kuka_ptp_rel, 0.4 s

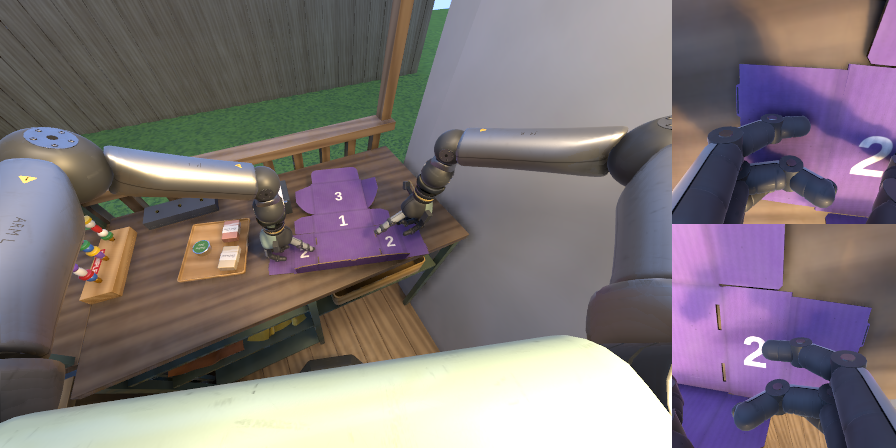R joints 98 49 -120 95 -61 9 -144, 531 -288 51, -2 14 -99, 18 -97 -14, 59, tips 0 -98 130, 23 -7 134, 0 -21 98, -23 -7 134. L joints 94 19 -123 94 -62 0 -104, 511 124 8, 1 6 -100, 3 -100 -6, 60, tips 0 99 130, 23 11 134, 0 22 97, -23 10 134. Torso joints 761. Base. Head -7 53. Camera 126 -10 657, 60 -7 -80, -12 -99 0

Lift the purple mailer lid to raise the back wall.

R: PTP_REL {A1 0.00, A2 -0.05, A3 0.01, A4 -0.04, A5 -0.01, A6 0.01, A7 0.01}
R: GRIP(59.6)
R: SET_thumb({thumb_x 0.0, thumb_y 0.1, thumb_z 0.6})
L: PTP_REL {A1 0.02, A2 0.07, A3 0.00, A4 0.09, A5 0.00, A6 -0.01, A7 0.00}
L: GRIP(43.1)
